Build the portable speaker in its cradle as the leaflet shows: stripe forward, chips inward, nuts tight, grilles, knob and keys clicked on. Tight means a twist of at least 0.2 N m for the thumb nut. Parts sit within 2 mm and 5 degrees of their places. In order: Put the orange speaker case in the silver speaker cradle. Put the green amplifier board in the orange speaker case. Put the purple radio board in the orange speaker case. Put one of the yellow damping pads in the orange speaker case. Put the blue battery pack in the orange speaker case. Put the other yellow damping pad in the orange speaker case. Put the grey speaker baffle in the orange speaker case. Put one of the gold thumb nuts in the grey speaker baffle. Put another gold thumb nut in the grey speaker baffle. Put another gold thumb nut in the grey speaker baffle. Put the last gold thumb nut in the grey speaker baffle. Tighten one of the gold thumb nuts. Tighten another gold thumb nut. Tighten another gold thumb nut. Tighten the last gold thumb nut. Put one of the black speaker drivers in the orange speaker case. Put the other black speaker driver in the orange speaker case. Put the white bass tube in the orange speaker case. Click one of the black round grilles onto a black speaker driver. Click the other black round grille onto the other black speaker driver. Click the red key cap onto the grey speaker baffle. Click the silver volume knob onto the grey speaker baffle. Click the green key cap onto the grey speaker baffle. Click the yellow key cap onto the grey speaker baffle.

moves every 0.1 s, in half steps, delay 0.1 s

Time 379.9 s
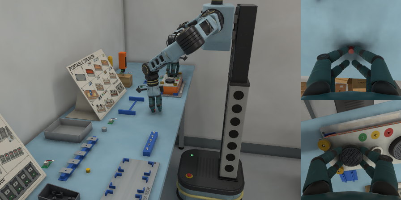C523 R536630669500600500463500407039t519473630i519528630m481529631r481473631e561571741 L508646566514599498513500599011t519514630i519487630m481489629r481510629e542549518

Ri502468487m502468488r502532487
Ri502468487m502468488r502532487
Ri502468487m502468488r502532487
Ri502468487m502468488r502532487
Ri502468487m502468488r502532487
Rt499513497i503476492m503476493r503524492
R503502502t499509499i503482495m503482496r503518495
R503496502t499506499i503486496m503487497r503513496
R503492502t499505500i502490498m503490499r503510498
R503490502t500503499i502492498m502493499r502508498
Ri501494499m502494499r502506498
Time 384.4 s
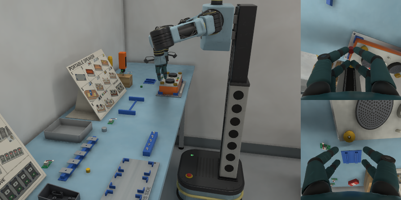C523 R517628684487599503474500403056t519464631i519536631m481536632r481464632e563564747 L519621623513599500488501599009t519513631i519488630m481493629r481506629e515552546

L612498589503484499500
L616500586501484498500e477528605
L614502582501484498500
L596514569501486498500
L574528552503490499500
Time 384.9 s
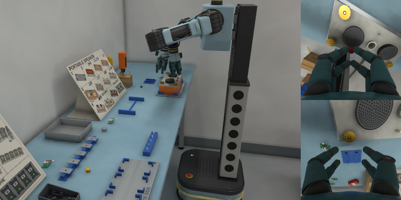C523 R517628684487599503474500403056t519464631i519536631m481536632r481464632e563564747 L540621641513599502477501597009t519513631i519488630m481493629r481506629e509558566

L545526530
L522516513
L510506503500498500500
Lt500497499i500507497m500501500r500501500
Lt500498499i500504498m500498501r500502501
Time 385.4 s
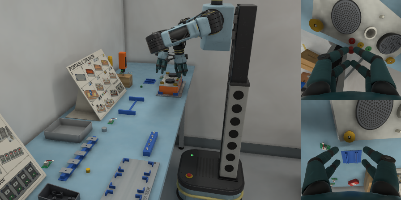C523 R517628684487599503474500403056t519464631i519536631m481536632r481464632e563564747 L548625646513599503474501597009t519513631i519488630m481493629r481506629e509562576

L501500498
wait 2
R502498497 L500500496
hold
R500498496 L500500496
hold
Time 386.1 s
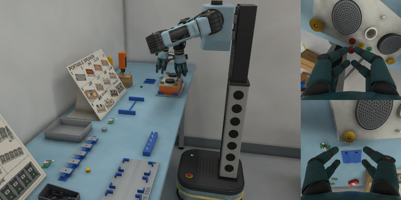C523 R517627684487599503474500403056t519464631i519536631m481536632r481464632e563564747 L547625646513599503474501596010t519514631i519488630m481491629r481508630e509562575

hold
hold
L489506498507500497500
L480512498510500495500
L480512498
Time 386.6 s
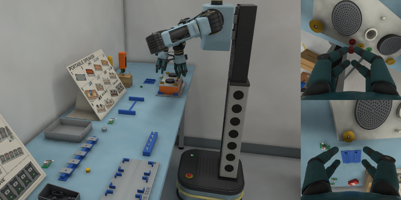C523 R517627684487599503474500403056t519464631i519536631m481536632r481464632e563564747 L547625646514599504474500597010t519514631i519488630m481491629r481508630e509562575

L488510497
L497514498503500499500
L500518500
L501516498
L501510498
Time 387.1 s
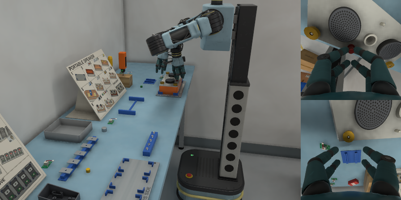C523 R517627684487599503474500403056t519464631i519536631m481536632r481464632e563564747 L544628646516598507474497596010t519514631i519488630m481491629r481508630e510563571

hold
hold
hold
hold
hold
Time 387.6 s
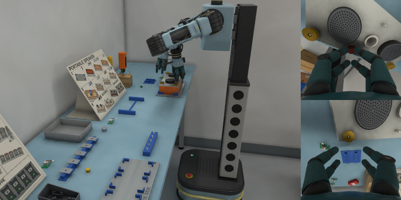C523 R517627684487599503474500403056t519464631i519536631m481536632r481464632e563564747 L544629646516598508474497596010t519514631i519488630m481491629r481508630e510564571

L503498499
hold
hold
Lt500498500i500502500
Lt500501500i500501500
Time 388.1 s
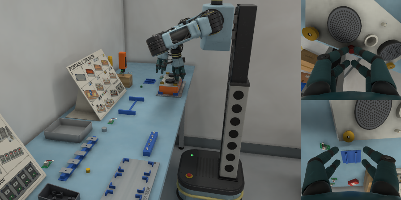C523 R517627684487599503474500403056t519464631i519536631m481536632r481464632e563564747 L544629646516598508474497596010t519514631i519488630m481491629r481508630e510564571

Lt500502500i500498500m500498500r500502500
Lt500504500i500496500m500495500r500505500
Lt500507500i500492500m500491501r500510501
Lt500505500m500491501r500510501
Lm500493501r500508501
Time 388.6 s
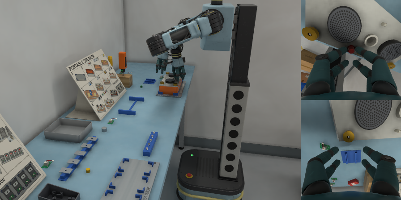C523 R517627684487599503474500403056t519464631i519536631m481536632r481464632e563564747 L544629646516598508474497596021t519519631i519482630m481486630r481514630e510564571

Lm500495501
L504500500
L508500502
L508492502499500502500r500501500
L506480501494500506500
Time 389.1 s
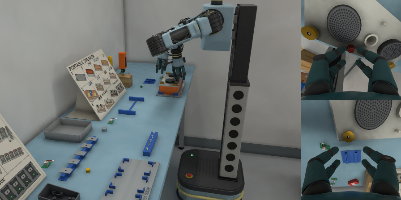C523 R517627684487599503474500403056t519464631i519536631m481536632r481464632e563564747 L545629646516598508474497596026t519521631i519479631m481480631r481520631e510564571

L504476500492500505500
L503482499i500500501
L503492499496500502500
hold
hold
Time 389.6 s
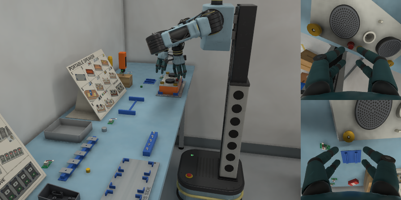C523 R517627684487599503474500403056t519464631i519536631m481536632r481464632e563564747 L545626647513599504474500597026t519521631i519479631m481480631r481521631e509563574

hold
Lt500495500i500506500m500505500r500496500
hold
Lt500495500i500506500m500505500r500496500
Lt500495500i500506500m500505500r500496500
Lt500495500i500506500m500505500r500496500
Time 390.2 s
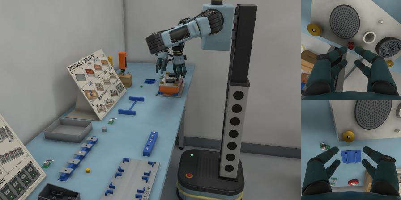C523 R517627684487599503474500403056t519464631i519536631m481536632r481464632e563564747 L545626647513599504474500597015t519516631i519485631m481484631r481517631e509563574

Lt500495500i500506500m500505500r500496500
Lt500495500i500506500m500505500r500496500
Lt500495500i500506500m500505500r500496500
Lt500495500i500506500m500505500r500496500
Lt500495500m500505500r500496500
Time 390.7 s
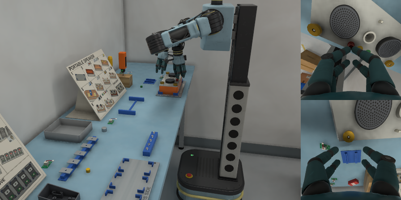C523 R517627684487599503474500403056t519464631i519536631m481536632r481464632e563564747 L545626647513599504474500597000t519508631i519493632m481491631r481511631e509563574

Lm500504500r500496500
L501504498r500496500
L501512498m500501500r500499500
L503516499t500494497i500509496m500507497r500494498
L503518499t500491496i500514494m500511495r500490496
